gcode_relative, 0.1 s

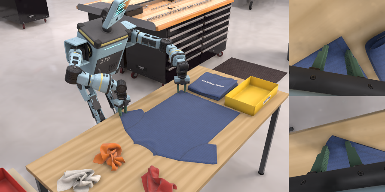R 516 -265 14, -1 0 -100, 0 100 0, 38. L 637 235 15, 0 1 -100, 71 71 0, 38. Base. Camera 1781 -1385 1138, -59 63 -51, 74 68 -2

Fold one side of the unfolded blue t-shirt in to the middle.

T1 G91 G1 X0.1 Y0.4 Z-0.2 A0.1 B-0.1 C0.0 S37.9
T2 G91 G1 X0.0 Y0.0 Z0.0 A0.0 B0.0 C0.0 S38.8
